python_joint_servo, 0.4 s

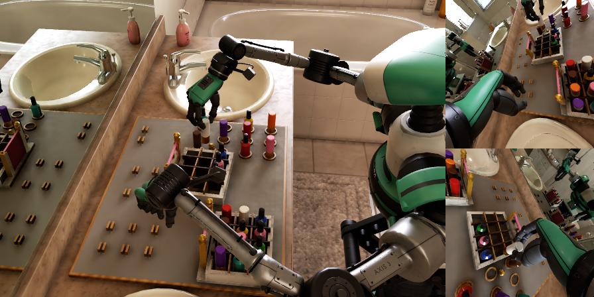R joints 80 52 -50 95 82 -78 -6, 577 -200 173, 1 -1 -100, 74 68 0, 17, tips 15 29 124, 25 59 126, 6 61 125, -10 43 56, -22 42 51. L joints 95 47 -64 78 101 -79 -30, 600 197 205, 0 -1 -100, -50 87 -1, 14, tips 15 -32 124, 24 -61 125, 6 -61 126, -10 -40 66, -21 -40 59. Torso joints 211. Base. Camera 391 873 972, 10 -76 -64, -99 -12 -1
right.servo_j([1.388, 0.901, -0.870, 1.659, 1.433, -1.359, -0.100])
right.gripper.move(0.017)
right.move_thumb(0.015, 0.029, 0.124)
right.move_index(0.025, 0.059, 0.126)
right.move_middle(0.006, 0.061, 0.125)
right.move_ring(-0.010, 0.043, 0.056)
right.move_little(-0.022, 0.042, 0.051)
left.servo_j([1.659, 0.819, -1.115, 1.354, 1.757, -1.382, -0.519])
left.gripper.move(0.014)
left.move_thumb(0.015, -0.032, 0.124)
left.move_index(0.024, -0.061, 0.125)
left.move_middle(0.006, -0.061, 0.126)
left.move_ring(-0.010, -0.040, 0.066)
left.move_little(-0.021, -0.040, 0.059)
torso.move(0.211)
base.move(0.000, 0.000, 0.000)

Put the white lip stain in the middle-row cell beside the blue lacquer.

right.servo_j([1.366, 0.911, -0.904, 1.688, 1.423, -1.310, -0.075])
right.gripper.move(0.002)
right.move_thumb(0.017, 0.045, 0.119)
right.move_index(0.022, 0.049, 0.122)
right.move_middle(0.006, 0.056, 0.122)
right.move_little(-0.021, 0.041, 0.052)
left.servo_j([1.655, 0.819, -1.116, 1.353, 1.757, -1.379, -0.522])
left.move_ring(-0.010, -0.040, 0.065)
left.move_little(-0.022, -0.040, 0.058)
torso.move(0.212)
